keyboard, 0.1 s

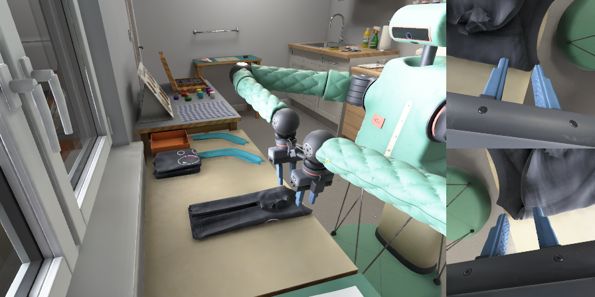R 201 525 789, 4 98 -17, -97 0 -23, 34. L 235 525 670, -4 98 17, 97 0 24, 34. Base. Camera 577, -2 45 89, 100 4 0

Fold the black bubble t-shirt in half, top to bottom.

R> a1 f7 L> d1 f7 w1
